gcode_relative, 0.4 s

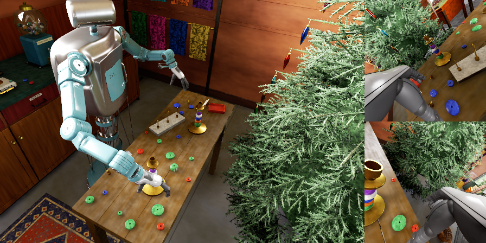R 522 -563 172, 0 0 -100, 98 18 0, 96, tips 15 -12 123, 21 106 124, 4 106 125. L 437 283 172, 0 0 -100, -94 33 0, 96, tips 15 12 123, 21 -106 124, 4 -106 125. Base. Camera 704 -1074 1010, -12 76 -64, 98 21 6

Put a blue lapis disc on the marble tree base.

T1 G91 G1 X-0.3 Y-0.4 Z-37.6
T2 G91 G1 X0.1 Y-0.2 Z-36.8
